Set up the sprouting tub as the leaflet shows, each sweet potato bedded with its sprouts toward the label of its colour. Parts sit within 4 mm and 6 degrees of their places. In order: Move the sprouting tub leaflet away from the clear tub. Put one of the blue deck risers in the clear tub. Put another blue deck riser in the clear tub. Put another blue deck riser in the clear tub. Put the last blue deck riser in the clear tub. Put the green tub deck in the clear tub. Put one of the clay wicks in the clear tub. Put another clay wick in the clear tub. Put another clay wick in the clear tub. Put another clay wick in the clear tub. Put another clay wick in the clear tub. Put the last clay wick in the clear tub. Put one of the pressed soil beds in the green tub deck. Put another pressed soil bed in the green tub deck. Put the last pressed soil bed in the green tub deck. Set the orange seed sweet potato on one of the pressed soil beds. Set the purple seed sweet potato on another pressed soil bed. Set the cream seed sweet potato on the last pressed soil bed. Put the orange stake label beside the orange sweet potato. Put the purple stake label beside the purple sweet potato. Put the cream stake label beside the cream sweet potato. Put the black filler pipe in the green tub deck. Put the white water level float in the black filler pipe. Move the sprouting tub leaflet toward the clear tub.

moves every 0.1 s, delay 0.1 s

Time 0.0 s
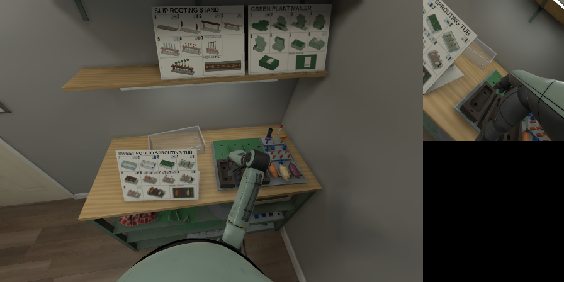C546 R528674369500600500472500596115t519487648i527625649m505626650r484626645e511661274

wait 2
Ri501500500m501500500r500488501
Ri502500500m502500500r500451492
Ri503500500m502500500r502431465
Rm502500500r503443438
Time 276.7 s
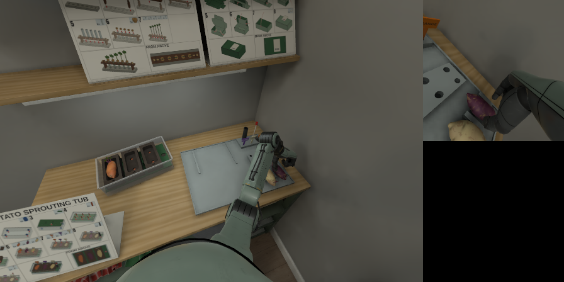C546 R594681381509598481593499538029t519522649i520590650m508553589r487548580e526644301

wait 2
R500508500
R500516500
R499517500500500501500
R499514500
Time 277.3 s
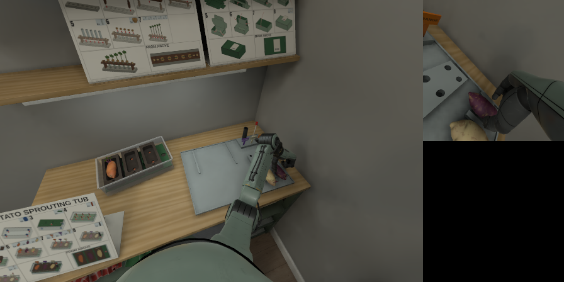C546 R594685381509598481593499538029t519522649i520590650m508553589r487548580e525644300

R500508499
hold
hold
Rt500502500i500498500
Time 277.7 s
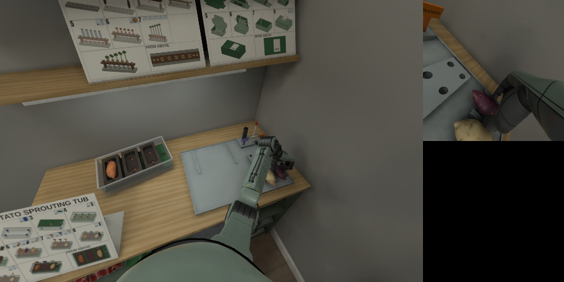C546 R594688381508598481593500538028t519524649i520590650m508553589r487548580e525644300

Rt500506500i500495500
hold
R500501500t500501500i500495500
Rt500505499i500495499
Rt501513497i502486497m500500497r500500497
Rt502522495i503479495m500500496r500500496
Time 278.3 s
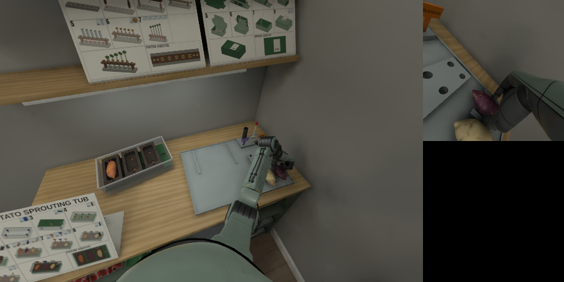C546 R594688381508598481593500538024t519526649i519586650m508553589r487548579e525644300

Rt502523494i503478494m500500496
Rt502523494i503477494m500500496r500500497
R500500500m500500496r500500497
R500498500m500500496r500500497
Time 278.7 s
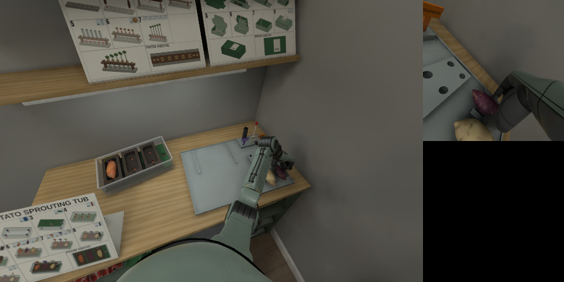C546 R594688381508598481593500538022t519528648i520585650m508553584r487549575e525645300

R500493500m500500496r500501497
R500486500m500500496r500501497
R500479501
R498473500500499500500m500501497r500501497
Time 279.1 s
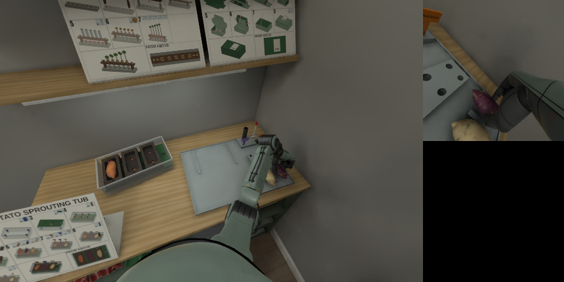C546 R594684381508598481593500538021t519528648i520585650m508553578r487550571e525644300

R490469501500496500500
R482469501500492500500
R475472501500489500500r500501499
R471477501500487500500
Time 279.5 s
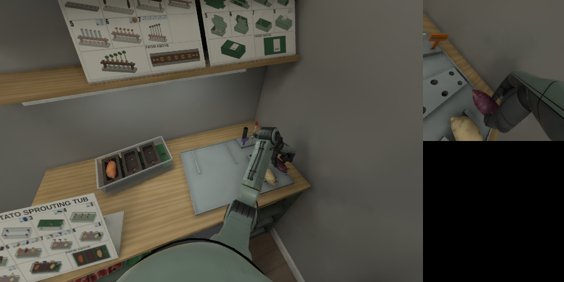C546 R588671381510598483589499546022t519528648i520585650m508554576r487550568e524644300

R470483500499486500500
R470487501499486500500
R470490501500487500500
R469492501500486501500
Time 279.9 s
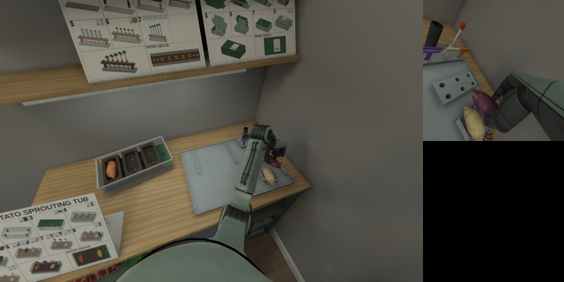C546 R575664382514598485577498563022t519528648i520585650m508554576r487551568e519648298

R469493500500486501500
R470493501500486500500
R470495501499486500500
R471495501500487501500
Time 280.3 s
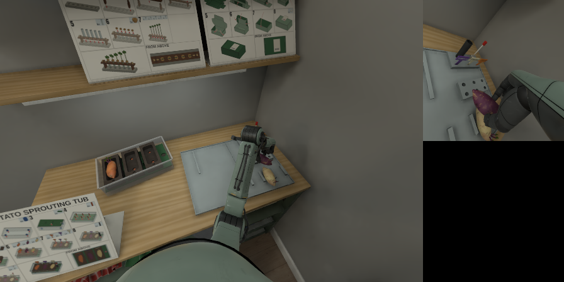C546 R562661382518598489562498579022t519528648i520585650m508554576r487551568e515651294

R470496501500487501500
R470496500500486500500
R470496500500486500500
R470497500500486501500
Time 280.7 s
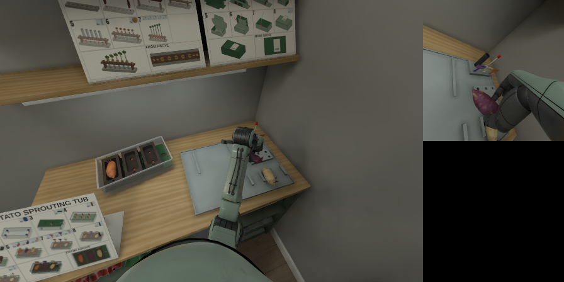C546 R549659382520598493544498590022t519528648i520585650m508554576r487551568e511654291

R470497501500486501500
R470497501500487500500
R471497500500487500500
R471497500500486501500
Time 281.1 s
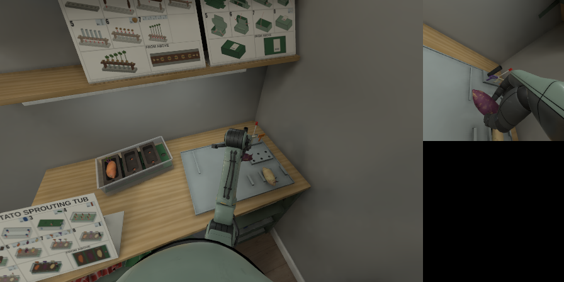C546 R535658383521598497524498597022t519528648i520585650m508554576r487551568e507656289

R470497501500486501500
R470497501500486501500
R471498501500486501500
R471498501500487500500
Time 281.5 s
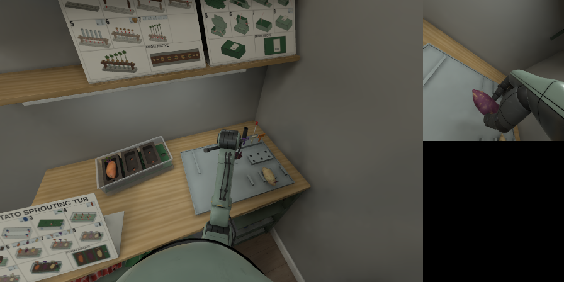C546 R522657383521598502502498600022t519528648i520585650m508554576r487551568e504657288

R471497500500487500500
R470497500500486501500
R470498500500486501500
R471498500500486501500
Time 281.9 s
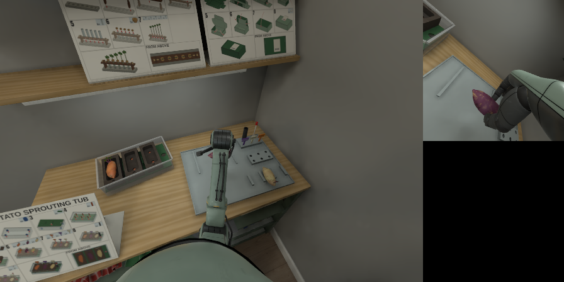C546 R509656384520598506481498598022t519528648i520585650m508554576r487551568e502657287

R471498501500486501500
R471497501500487500500
R471497500500487500500
R473498500500487501500
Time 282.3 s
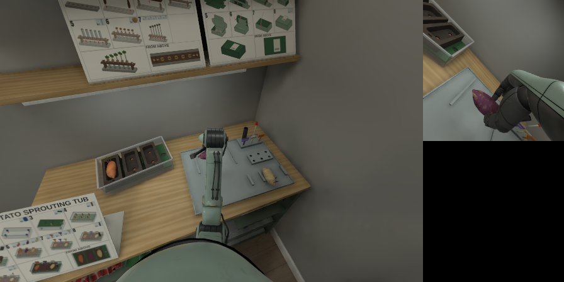C546 R495655384519598510461498592022t519528648i520585650m508554576r487551568e499657288

R484499501500492501500
R495499501
R500499500
hold
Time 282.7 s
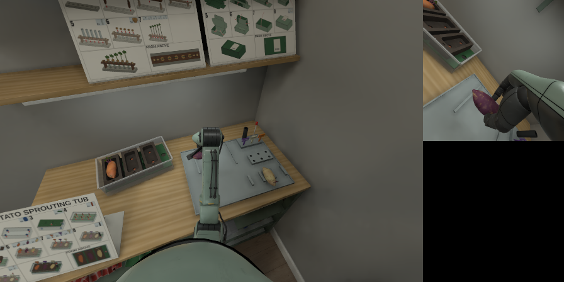C546 R489655384517598512452498588022t519528648i520585650m508554576r487551568e497656289

hold
hold
R488499500500494500500
R475498500500488500500
R470497501501486500500
